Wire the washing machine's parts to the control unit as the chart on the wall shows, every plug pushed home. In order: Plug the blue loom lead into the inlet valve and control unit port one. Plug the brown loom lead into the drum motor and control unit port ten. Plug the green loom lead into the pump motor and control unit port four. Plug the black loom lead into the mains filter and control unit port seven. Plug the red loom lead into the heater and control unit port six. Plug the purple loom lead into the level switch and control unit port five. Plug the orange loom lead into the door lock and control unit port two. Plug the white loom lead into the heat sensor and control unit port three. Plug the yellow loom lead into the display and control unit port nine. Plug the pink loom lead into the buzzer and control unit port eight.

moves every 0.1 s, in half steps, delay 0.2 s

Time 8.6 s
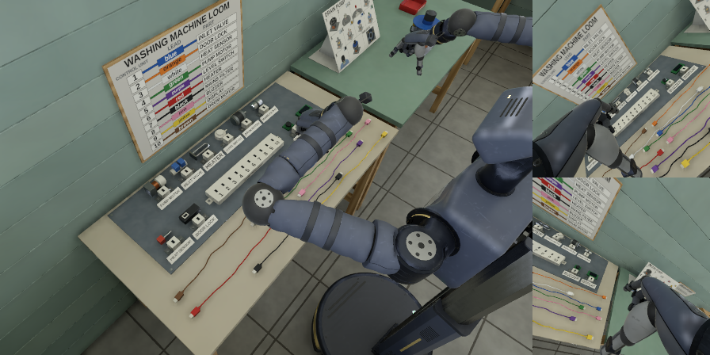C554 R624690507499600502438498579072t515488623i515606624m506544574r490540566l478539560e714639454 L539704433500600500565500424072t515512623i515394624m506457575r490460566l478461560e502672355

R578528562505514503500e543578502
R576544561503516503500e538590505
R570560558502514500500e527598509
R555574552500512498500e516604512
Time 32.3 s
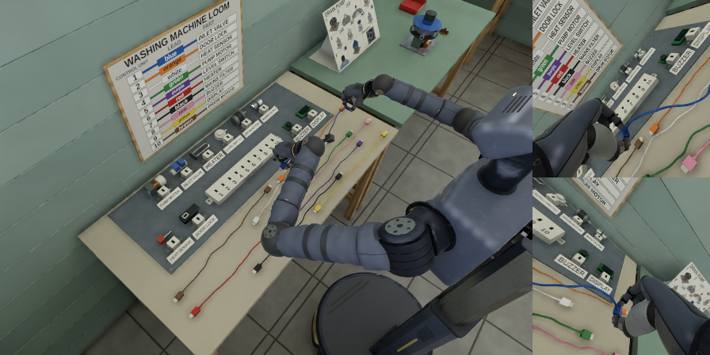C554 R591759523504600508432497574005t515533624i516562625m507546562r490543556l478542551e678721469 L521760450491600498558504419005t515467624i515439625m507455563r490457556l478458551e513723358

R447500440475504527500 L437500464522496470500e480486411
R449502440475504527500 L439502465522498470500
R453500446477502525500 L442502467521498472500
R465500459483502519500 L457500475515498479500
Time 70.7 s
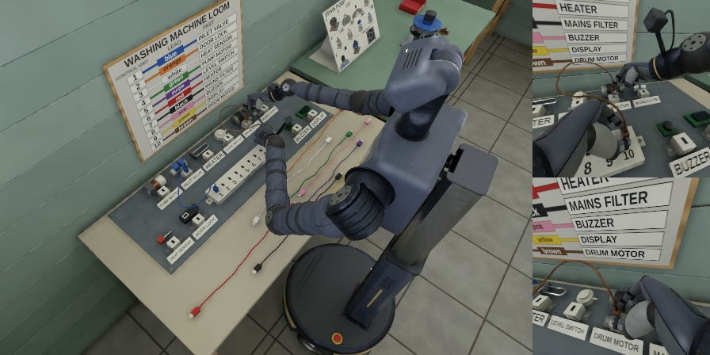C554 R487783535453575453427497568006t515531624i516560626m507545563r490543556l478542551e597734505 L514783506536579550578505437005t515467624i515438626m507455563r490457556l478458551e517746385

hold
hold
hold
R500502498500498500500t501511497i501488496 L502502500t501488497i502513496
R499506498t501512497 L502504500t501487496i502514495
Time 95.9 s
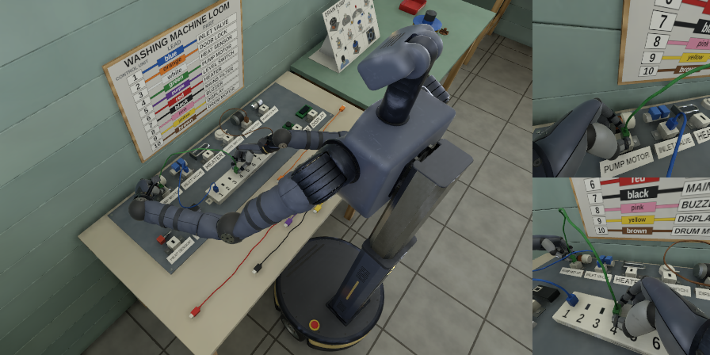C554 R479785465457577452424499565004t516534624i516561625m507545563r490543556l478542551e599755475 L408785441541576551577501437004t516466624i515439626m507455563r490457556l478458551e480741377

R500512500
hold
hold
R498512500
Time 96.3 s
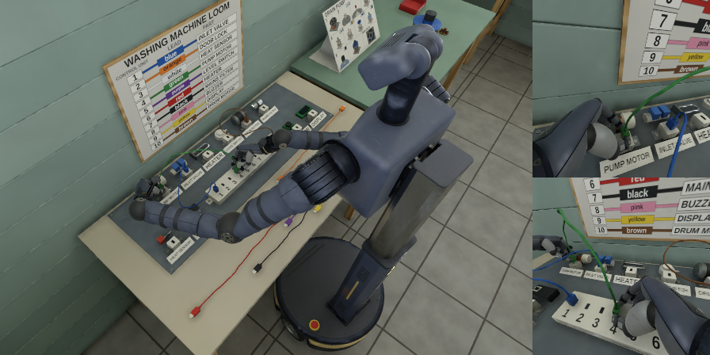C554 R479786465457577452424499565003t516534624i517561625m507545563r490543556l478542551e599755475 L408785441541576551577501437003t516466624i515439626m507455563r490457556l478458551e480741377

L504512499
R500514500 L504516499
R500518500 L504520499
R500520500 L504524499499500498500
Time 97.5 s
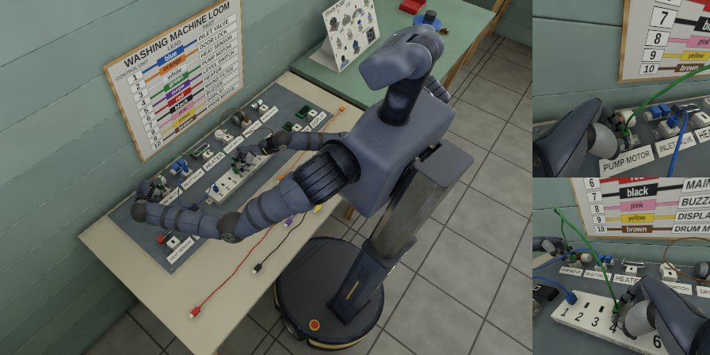C554 R479787465457576452424498565003t517535624i517561625m507545563r490543556l478542551e599755475 L408787441540575552578502437003t516466624i515439626m507455563r490457556l478458551e480742377

hold
hold
R502516500501500496500t500514495i501485495 L504516499t501486495i503516495
R500510500500500498500t500501500i500499500 L502510499498500500500t500499500i500501500
R500506500t500498500i500501500 L502506500500500500500t500502500i500499500
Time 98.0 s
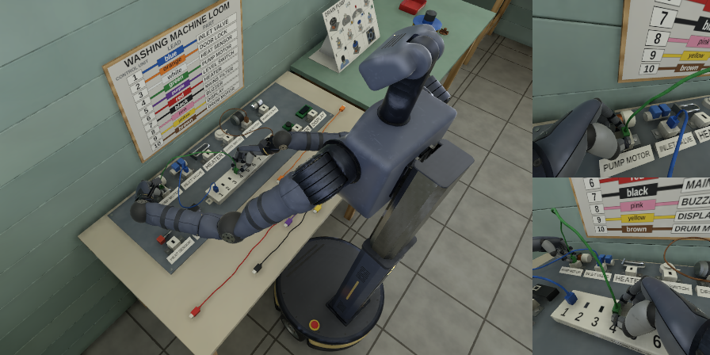C554 R479787465457576452424498565003t517535624i517561625m507545563r490543556l478542551e599755475 L408786441540575552578502437003t516466624i515439626m507455563r490457556l478458551e480742377

R500504500t500498500i500503500 L502502500t500502500i499498500
R500500500500500500500t500497500i500503500 Lt500503500i500497500
R500498500t499494500i500505500m500499503r500499502l500499501 L500498500t499507500i499494499m500500502r500501502l500501501
Rt499494500m500499506r501497503l501497503 Li500495499m500503504r500503503l501503503
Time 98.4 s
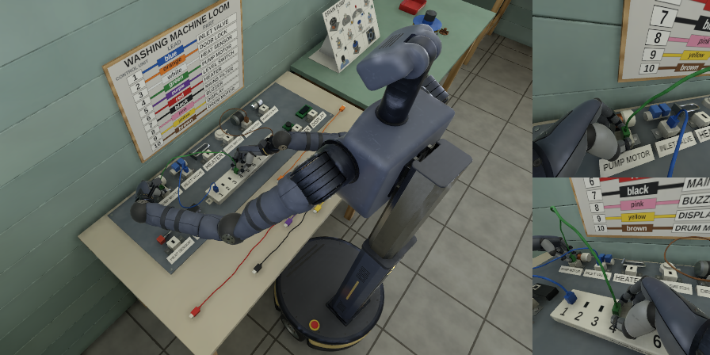C554 R479788465457576452424499565008t517532624i516564626m507545563r490543556l478542551e599756475 L408787441540575552578502437007t516468624i515436626m507455563r490457556l478458551e481742376

R502496500t499496500i499502500m499500507r500498506l500499504 L498496500501500502500i500497499m500501507r500502506l501502505
R505488505t499498500m499500506r500499504l500499503 L494488492m500500506r500501504
R511480513m500500502r500500503l501499505 L486474482m500499506l500500503
R519466523m500500502r500500502e518494527 L475452467i500501500m500500505r500500502
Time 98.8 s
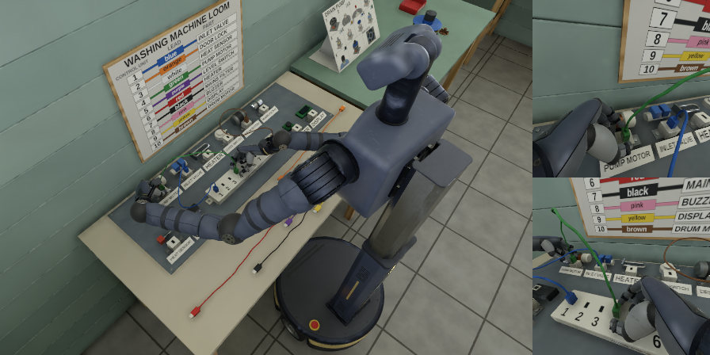C554 R479787465457576452424499565015t516526624i516568626m506544569r490540561l478540554e599756475 L408786441540575553578503437015t516475624i515431625m507457568r490460561l479461555e481742376

R527452531m500500502r500500502l501500504e524492537 L468434455498500500500m500500502l500500502
R533444535502500500500r500500502l500500502e526490537 L464422452495502503500m499500502r500500502
R535442535505500497500m500500502r500500502 L466416455492502506500r500500502l500500502
R536440531508502494500m500500502r500500502 L470410462489502510500r500500502
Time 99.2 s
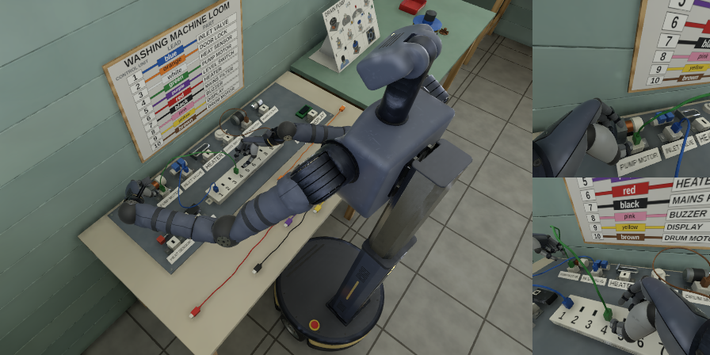C554 R484778471457576452425498566016t515525624i515569626m506543572r490540564l479539559e603754480 L402775433539576552578503437015t515475624i515431625m507457573r490460563l479461558e478739373

R539440524512504493500 L480404471487502513500r500500502
R546448507516504492500 L495400478486502515500
R554458490519502488500 L512402482487502513500
R557470470520504486500 L534414477485502513500
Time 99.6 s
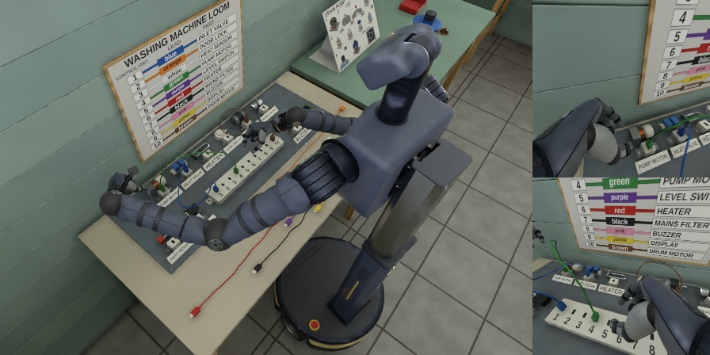C554 R492765477459582459426496567016t515525624i515569626m506543574r490540566l479539560e607752486 L396755425533583544576504436015t515475624i515432625m506457574r490460566l478461559e472732367

R560480457520504486500e512506493 L555430470484502515500
R562488449519504488500 L575450463486502515500
R563496451522504487500 L586466457487502513500
R565498460522504487500 L593480455485502513500e550526446
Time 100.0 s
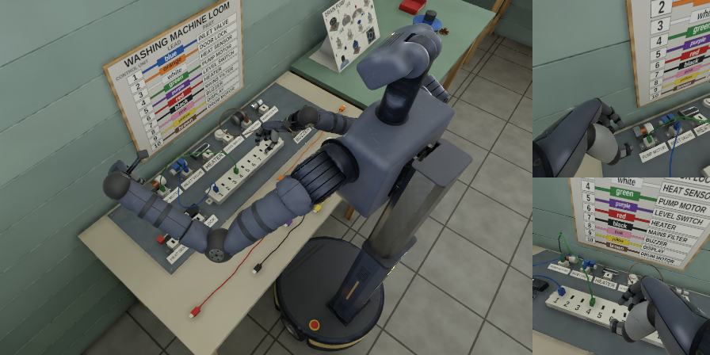C554 R505759471466590473427493568016t515525624i515569626m506543574r490540566l479539560e610753486 L404737419523591534575505434015t515475624i515432625m506457574r490460566l478461559e473730357

R566500475520504486500 L595488455485502513500e555528452
R569502496520504486500 L597496456485502513500e560528455
R569502514520504486500 L597500456485502513500
R565502530520504486500 L597502456485504513500
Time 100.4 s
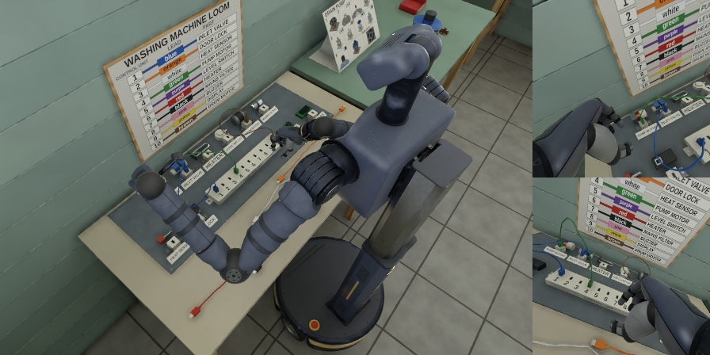C554 R520759465474596489429489570016t515525624i515568626m506543574r490540566l479539560e614755483 L424733409513596523574506433015t515475624i515432625m506457574r490460566l478461559e484736345

R557500545522504487500e536484531 L594500459485504513500
R546500556521504489500e532478539 L578500474485502513500
R536500562519504488500 L559502494485502511500
R524502553513502489500 L533504510488502507500
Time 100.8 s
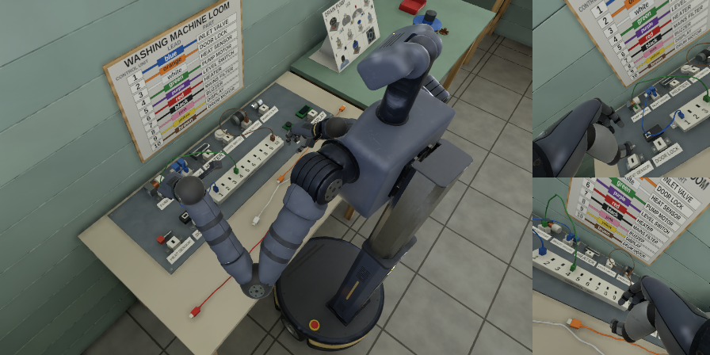C554 R534759473482598505430484570016t515525624i515568626m506543574r490540566l479539560e622753487 L445733400502599512573507432015t515475624i515432625m506457574r490460566l478461559e499741336

R513502538510502492500 L510502519492502506500
R505500520 L501502513495500503500
hold
hold
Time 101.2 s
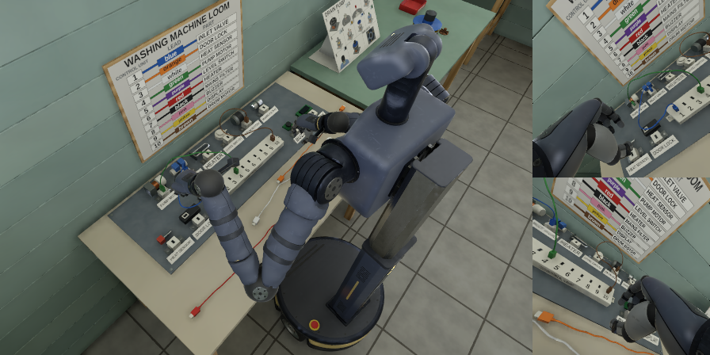C554 R539759484489598515430482570016t515525624i515568626m506543574r490540566l479539560e627750493 L450733401496600504572506430015t515475624i515432625m506457574r490460566l478461559e501741334

L500498500
B499500501
B492500505
B479500512
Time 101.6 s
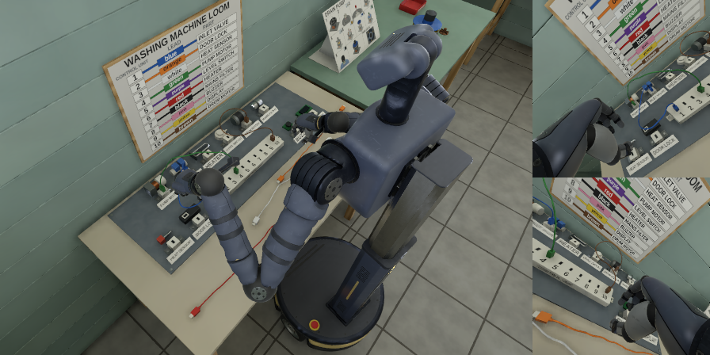C554 R539759484489598515430482570016t515525624i515568626m506543574r490540566l479539560e627749494 L451733401496600504572506431015t515475624i515432625m506457574r490460566l478461559e501741334

B464499522
B453499530
L507496487 B446498534
B443498535
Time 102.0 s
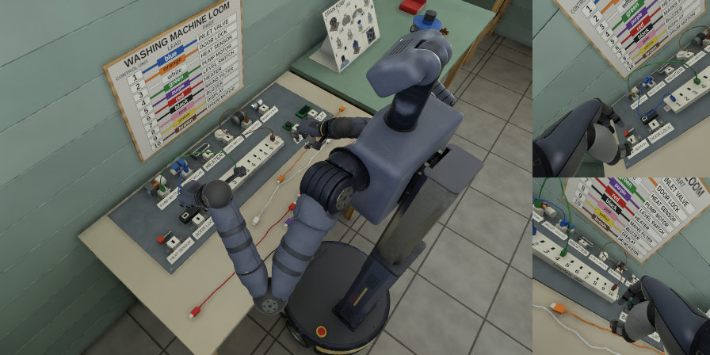C554 R542760474489598514427482566016t515525624i515568626m506543574r490540566l479539560e630749488 L457733388496600503575505434015t515475624i515432625m506457574r490460566l478461559e508741325

B445498532
B452499527
B462499521
B476499514
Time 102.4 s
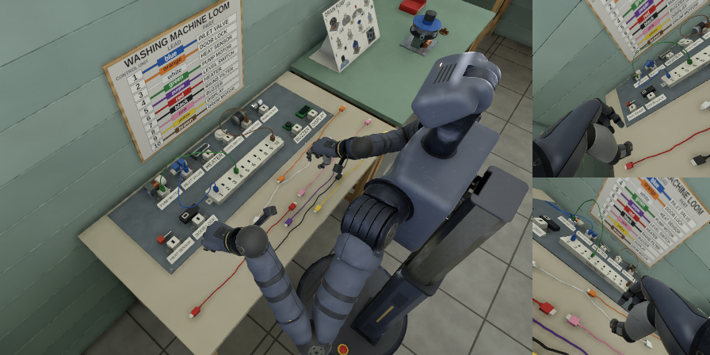C554 R552759450487598513421481559016t515525624i515568626m506543574r490540566l479539560e637749475 L477733356495600503581506442015t515475624i515432625m506457574r490460566l478461559e533741300

L494502507 B490500505
hold
hold
L500500502
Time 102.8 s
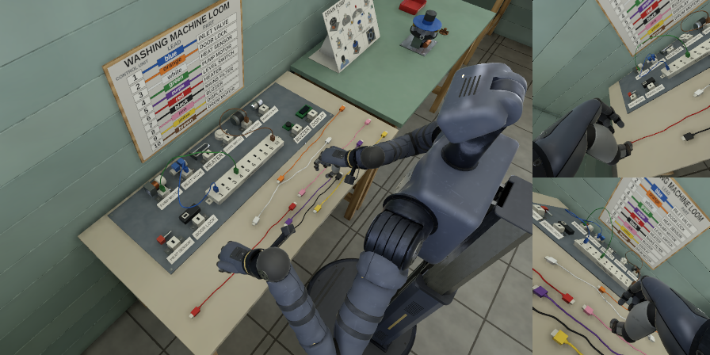C554 R557759442486598513419481556016t515525624i515568626m506543574r490540566l479539560e641749468 L485733345495600503583506445015t515475624i515432625m506457574r490460566l478461559e546741288

L505498497
hold
hold
hold
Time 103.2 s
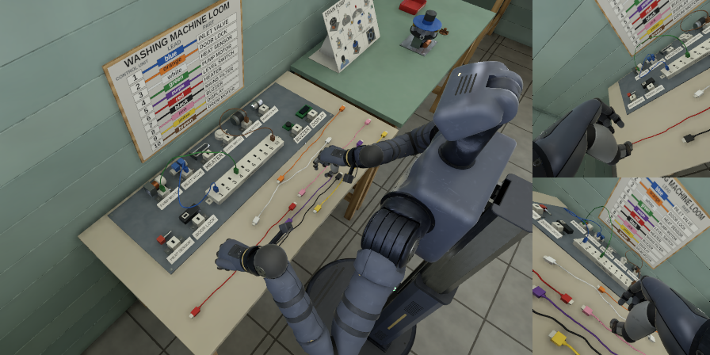C554 R557759443486598513419482556016t515525624i515568626m506543574r490540566l479539560e641749468 L484733346495600503583506444015t515475624i515432625m506457574r490460566l478461559e545741289

R504502509503500497500 L499508514495500503500
R513500515506502493500 L499518529492500506500
R521502526511504488500 L495530548487502509500
R525506535514504483500 L491542564481502512500
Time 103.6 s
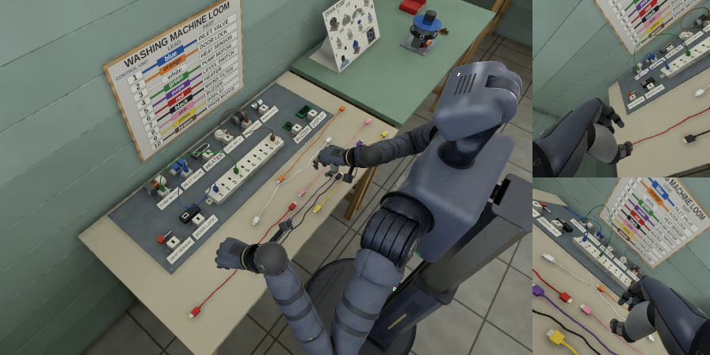C554 R557759444488598514419482556016t515525624i515568626m506543574r490540566l479539560e642749469 L484734348494600501583505444015t515475624i515432625m506457574r490460566l478461559e545741289

R530510538517504479500 L493552570478502513500
R537514536518506478500 L500558568475502517500
R542520529520508476500 L515562555475504519500
R546524523523506475500 L533566541473504518500
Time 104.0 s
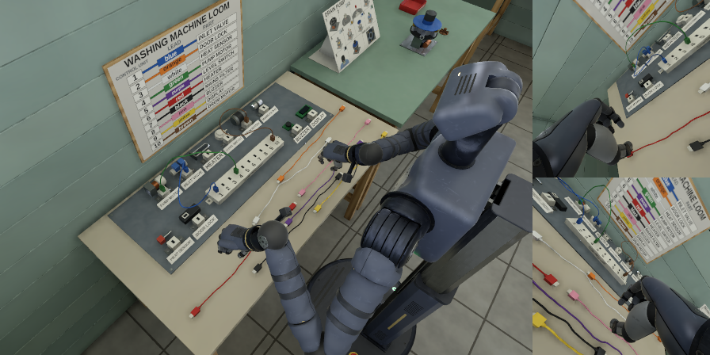C554 R564761452501597525419486557016t515525624i515568626m506543574r490540566l479539560e642747471 L482744361485598486582504442015t515475624i515432625m506457574r490460566l478461559e539740291

R540528522523506475500e511508488 L547568526473504518500
R534534523523506475500e520526460 L554570513473504520500
R526540521523508475500e521532445 L557572501473502520500
R522546518523508475500e514526452 L554572497473502518500
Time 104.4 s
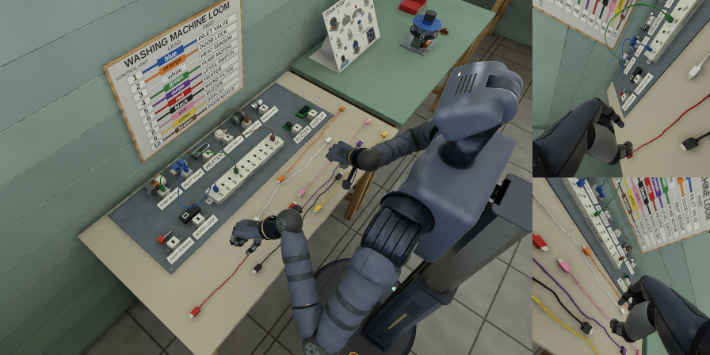C554 R573766458521589540420492559016t515525624i515568626m506543574r490540566l479539560e644747471 L489759368471590467579503439015t515475624i515432625m506457574r490460566l478461559e538743296

R517550514523506473500e505518462 L543574500471502518500
R514556512521506474500e502516466 L529576507471502518500
R510564509518506478500e506518458 L518576512475504517500
R507564506516504483500e510522449 L510574511480504514500
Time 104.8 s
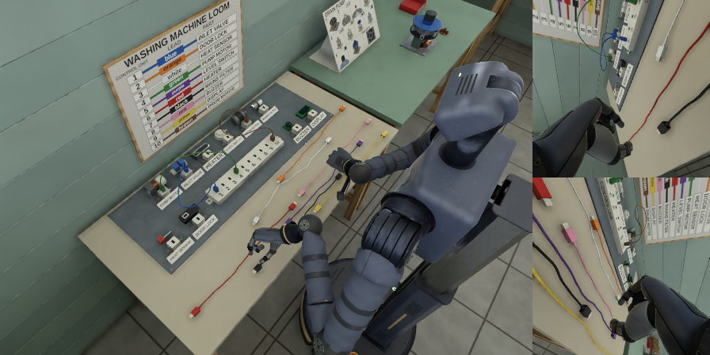C554 R579776462540575552422498563016t515525624i515568626m506543574r490540566l479539560e647753461 L499774368459576449578501438015t515475624i515432625m506457574r490460566l478461559e546747297

R505552503511502490500e514518452 L505558505487502509500
R504536501505500495500e513512462 L501538502
R502518500e507506479 L500520502
R500506500500500500500 L502506500500500500500
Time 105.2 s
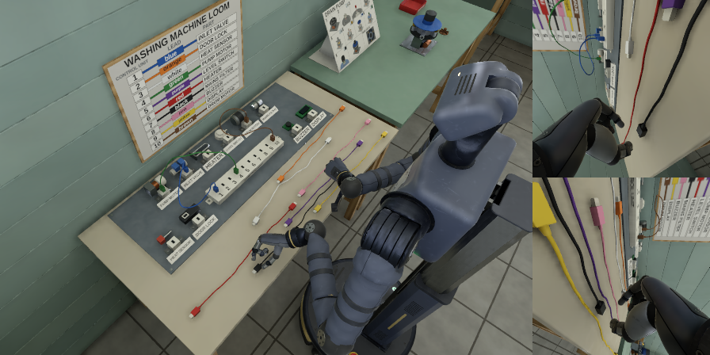C554 R581788464550565558424500565016t515525624i515568626m506543574r490540566l479539560e649757451 L501788369451564441577500436015t515475624i515432625m506457574r490460566l478461559e550751302

L500500500
L500500500
hold
hold
R500508500t500502500i500496499 L500506500t500498500i500501500
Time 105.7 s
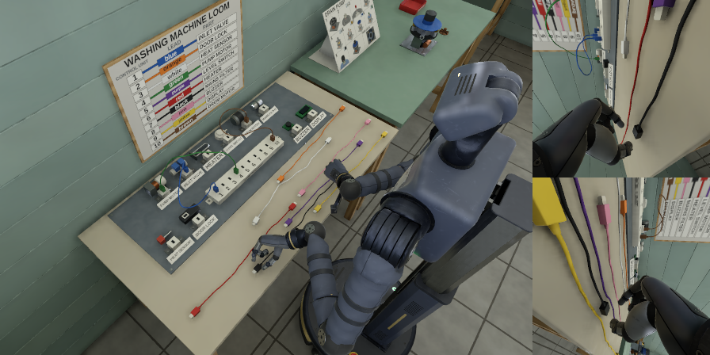C554 R581790464550564558424500565016t515525624i515568626m506543574r490540566l479539560e650758448 L501790370451564441577500436015t515475624i515432625m506457574r490460566l478461559e550751303

R500514502t500509498i501489497m500500499r500500499l500501499e506502485 L498514500t500491498i501507498m500500498r500500499l501500499
R498520500t500502499i500497499m500501500r500501500l500501500e508504477 L500520498t500498500i500502500m500499500r499500500l501500500
R500524500t500509498i501492498m500500499r500500498l500500499e508504477 L500524498t500492498i500507498m500499498r500500498l500500499
R500522500t499498501i499504501m500500501r500500501l500500501e509504481 L500522500t499501501i499498501m500500501r500500501l500500501
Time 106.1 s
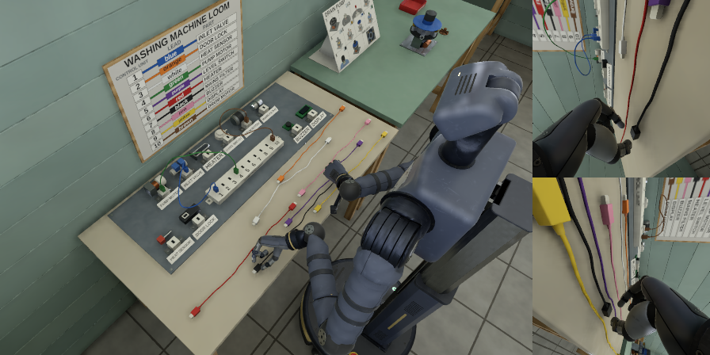C554 R580792464550565558424500565007t515530623i516561624m506543573r490540565l478539559e651758447 L501792369451564441577500436009t516470623i516435624m506457573r490460565l479461559e551751303

R500518500500498500500t500502500i500498500m499500500r500499500l501500500e507504481 L500518500t500495499i500504499m500500499r500500499l500500499
R500514500t501501500i500498500m500500498r500501498l501500498e507504481 L500512500t500506501i500496501m500500502r500500501l500500501
R500510500t502505499i501494499m500500497r500500497e506504485 L500510500i500497501m500500501
Rt500502500i500498500m500500497r500500497l500500497e502502490 Li499497501
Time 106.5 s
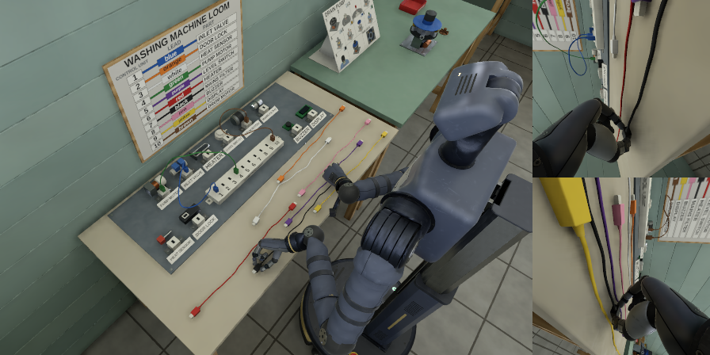C554 R580796464550564558424500564007t515531623i516562624m506543574r490540565l479539559e652759443 L501796369451564441577500436006t515468623i516436624m506457573r490460565l479461559e551751303

Rm500500497r500500497
Rt502502500m500500497l500501498
Rr500501499
Rt502503500i500497500m500500499 Lt500497501i500503501
Rt502508498i501492498 Lt500496500i500504500
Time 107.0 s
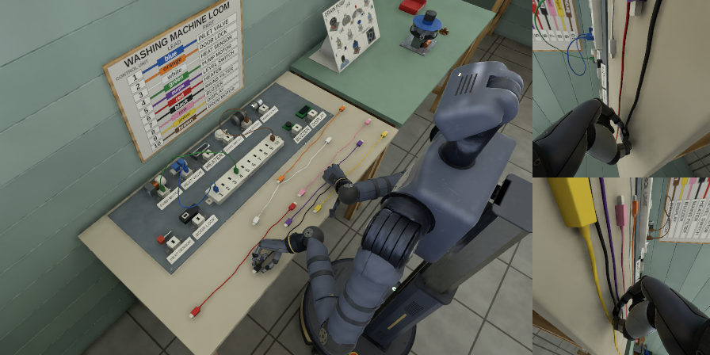C554 R580797464549564559423500564006t513531624i516561625m506544569r490540561l479540555e653760440 L501797369451564441577500436012t514473624i515434625m506457574r490460566l478461560e552752303

Rt503515496i502486495m500500499r500501499l500500499 Lt501495500i501506500
Rt503517495i503484494m500500497r500501498l500501498 Lt501495500i501508500
Rt503518495i503484494r500500497
Ri503484494m500500497r499501497l500501498 Lt500501500i501507499
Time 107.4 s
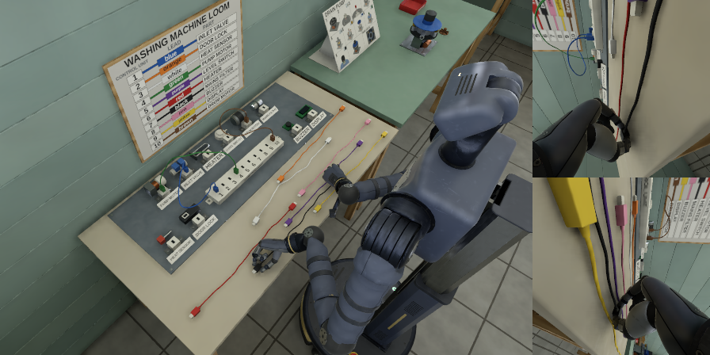C554 R580797464549564559423500564005t513532624i516560625m506544567r490541560l479540554e653760440 L501797369451564441577500436007t515469624i515436626m506457574r490460566l478461560e552752303

Rm500501498l500501498 Lt501494498i502510497m500500499r500500499l500500499
Rt503518494i502483494m500501498 Lt502486495i503516494m500500497r500500497l501500497
Lt502480493i503520492
Lm500500497r500500497l501499497
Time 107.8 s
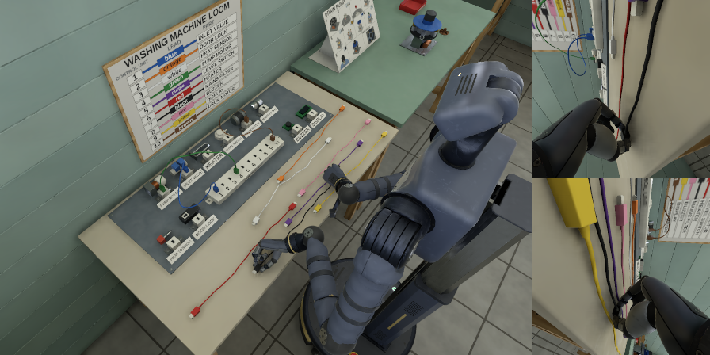C554 R580797464549564559423500564005t513532624i516560625m506544564r490542557l478542552e653760440 L501797369451564441577501436005t515468624i515439626m506457573r490460565l478461559e552752303

Lm500500497r500500497l501499497
Li504520492m500500497r500500497
Lm500500497r500500497l500500498
R502500500 L500500500
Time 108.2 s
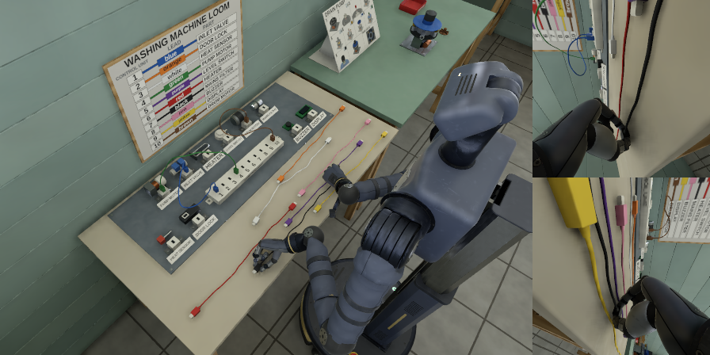C554 R580797464549564559423500564005t513533624i516560625m506545563r490542557l478542551e653760440 L501797369451564441577501436004t515467624i515440626m506456570r490460561l479460555e552752303

R500486500 L504492501m500500497r500499497l500500498
R497466497497500503500t503515495i502485495r500501499l500500499e503502486 L505478503503500497500
R495442495494500509500t503510497i502490497e508502475 L505458505507502496500t502485496i501517494m500500497l500499498
R496426493488500514500t502508498i501492498e512502466 L505444505512502493500t502490497i500511496m500500497r499499499
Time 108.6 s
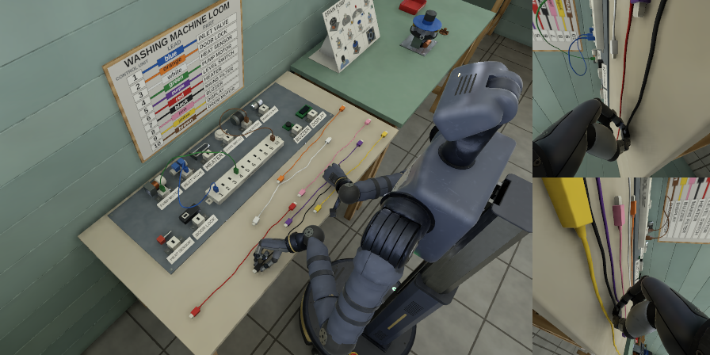C554 R580795464549565558423500564005t513533624i516560625m506545563r490542557l478542551e653760440 L501795370451565441577500436004t515467624i517440626m506456566r491459558l479460553e552752303

R497420495483500521500e513502464 L507442506519500488500t502491498i500509497m500499498l500499499
R497422495479502526500t502510498i502490497 L505444505524500487500r499499499l500499499
R494426499478502530500t502509498i502490497 L503446505526502486500r500498499
R488428505476500529500t502511497i502489496 L502448507526502486500
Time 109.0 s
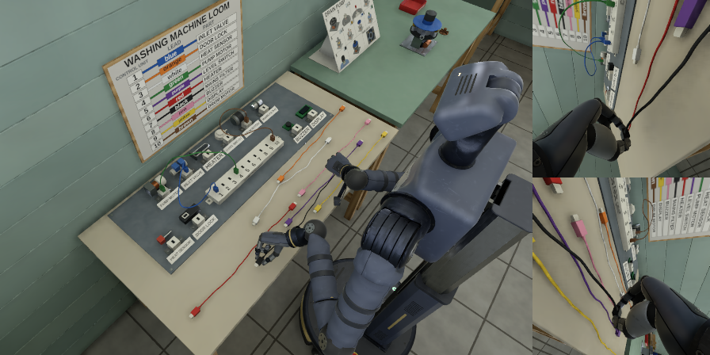C554 R579779462540577550424497565006t514532624i515561626m506545563r490543556l478542551e655760434 L502784371456574450577503436005t515468624i516440626m506456563r490458557l478459551e550750300

R477432519476500529500t501508497i501491497e476502523 L497450512526502486500
R463432532476500529500t501508498e459502535 L487450520526502486500
R456432545476500529500e443500530 L476452529527502484500
R453432550476500529500i501492498e440496543 L469456536528502486500
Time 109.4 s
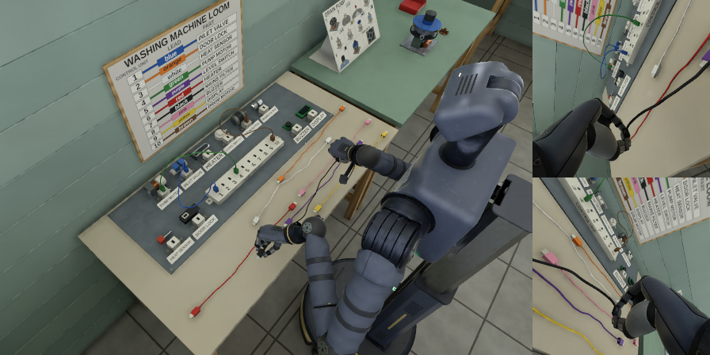C554 R574764464521591535425492566006t514532624i516560625m506545563r490543556l478542551e653760434 L502773374463587467576507435005t515468625i516440626m506455563r490457556l478458550e549747295

R457432551476500529500e448488563 L473462537528500486500
R465432549476502529500e457484560 L481464537526500486500
R477436544476502529500e468484546 L491470537526502486500
R485442537476500529500e483484543 L500478535528502484500
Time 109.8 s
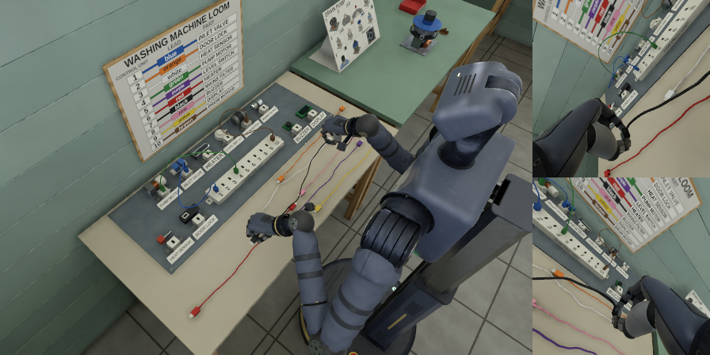C554 R564749474500598518428488568006t514532624i516561626m506545563r490543556l478542551e641760444 L497764382474595486577512437005t515468625i516440626m506455563r490457556l478458550e544746298

R492448531476500531500e491490529 L509484531528502484500
R500458527474500531500 L517490531528502486500
R507472522475500529500e512504493 L522494530528502486500
R514486520476500529500e540502495 L524496528528502486500
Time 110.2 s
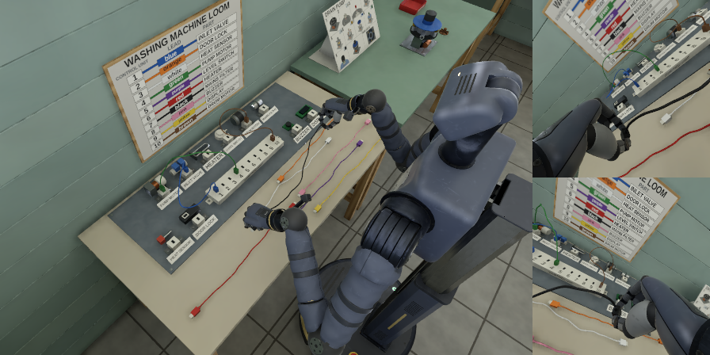C554 R560737481478597499431485571006t514532624i516561626m506545563r490543556l478542551e636756453 L498760391485599507577516438005t515468625i516440626m506455563r490457556l478458550e543747300

R518496521476502531500e547508485 L526500527526502486500
R515500522476502531500t502510497i501491497e532512469 L528500527526502486500
R504502528476500529500t502509497i501492497e516508469 L524500528526502486500
R492504533479500526500e513502487 L518500527526500486500
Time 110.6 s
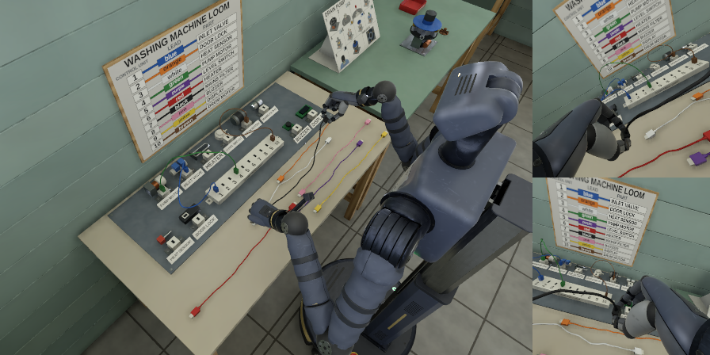C554 R562734485456588482435483574006t514532624i516561626m506545563r490543556l478542551e642757452 L504759398496596527578520441005t515468625i516440626m506455563r490457556l478458550e549749300

R489504530485500519500t501508498e516500502 L511502523519500490500
R492504523489500512500e513498507 L506502518512502495500
R497502514494502507500e507498504 L502500509507502498500
R497500503 L500500502502500499500
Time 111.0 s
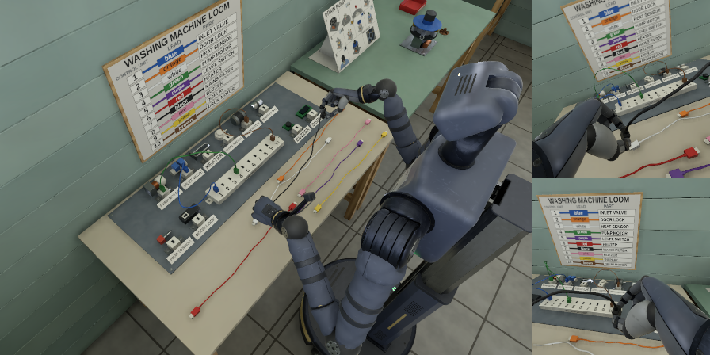C554 R560734491442576470438483576006t514532624i516561625m506545563r490543556l478542551e646758449 L508759404504591542580522444005t515468625i516440626m506455563r490457556l478458550e554751301

hold
hold
hold
L502500500
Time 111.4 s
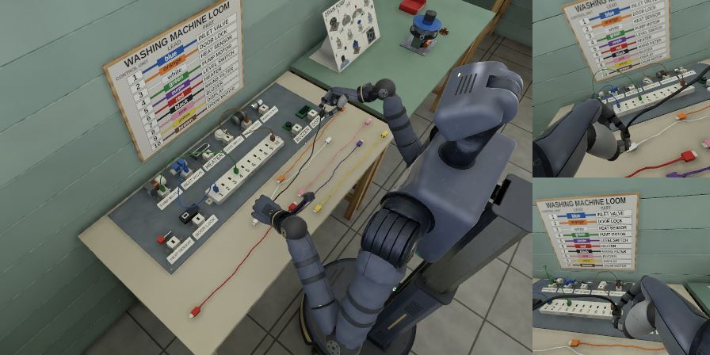C554 R559734492441574470439483577006t514532624i516561625m506545563r490543556l478542551e647758449 L508759405505590544580523444005t515468625i516440626m506455563r490457556l478458550e555751301

hold
hold
hold
Lt502490497i501509498
hold
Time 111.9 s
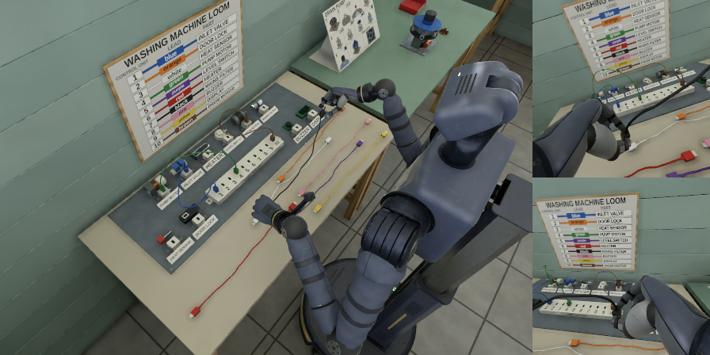C554 R559734492441575470439483577006t514532624i516561625m506545563r490543556l478542551e646758449 L508759405505590544580523444005t515468625i516440626m506455563r490457556l478458550e555751301

hold
hold
hold
hold
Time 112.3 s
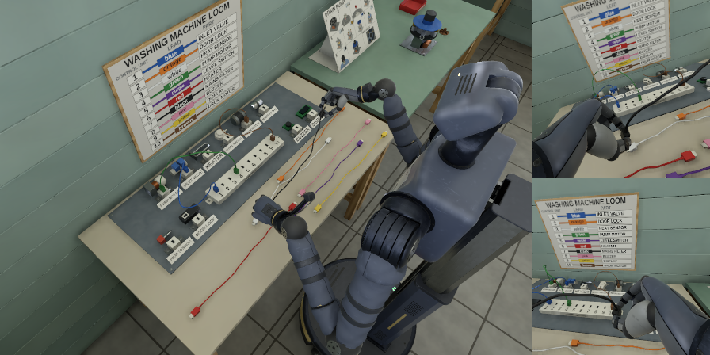C554 R560734492441575470439483577006t514532624i516561625m506545563r490543556l478542551e646758449 L508759405505590544580523444005t516467624i515439627m506455563r490457556l478458550e555751301

B504500498
B516500495
B531500490
B544499485
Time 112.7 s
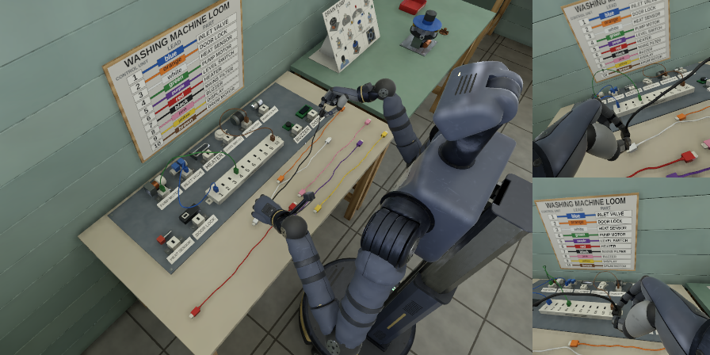C554 R559734493440574470439483577006t514532624i516561625m506545563r490543556l478542551e646758449 L507759405505590544579523444005t516467624i515439627m506455563r490457556l478458550e554751301

B552499481
B557499481
B556499481
B550499483
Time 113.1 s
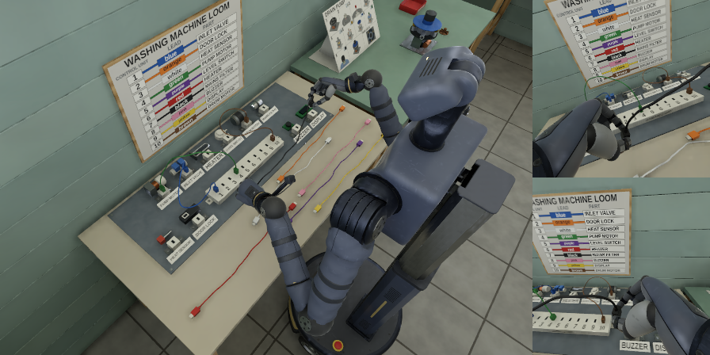C554 R549734509439575472443483580006t514532624i516561625m506545563r490543556l478542551e636758459 L493759424507590543577523440005t516467624i515439627m506455563r490457556l478458550e538751315

B541499487
B528500492
B512500497
hold
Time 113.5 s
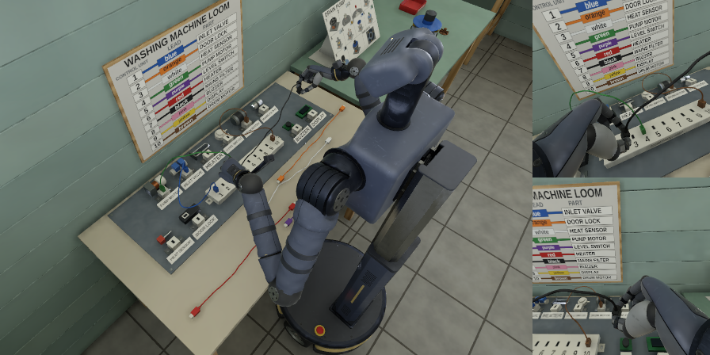C554 R540734526438575475446483583006t514532624i516561625m506545563r490543556l478542551e624758473 L480760443510590543574522436005t516467624i515439627m506455563r490457556l478458550e519751334

hold
Lt500492498i502511497
hold
hold
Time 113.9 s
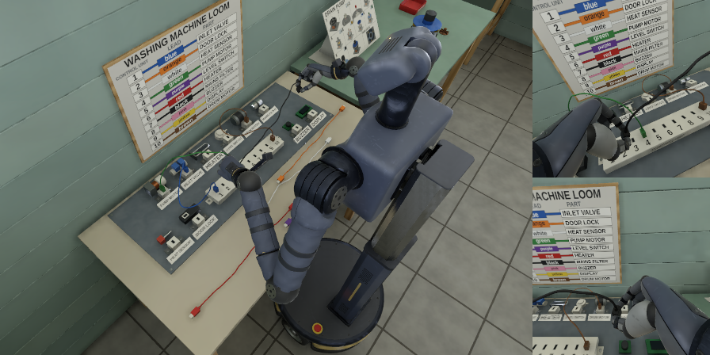C554 R540734526438574476447483583006t514532624i516561625m506545563r490543556l478542551e622758475 L480759444509590543574523436005t516467624i515439627m506455563r490457556l478458550e516751336

hold
hold
hold
hold
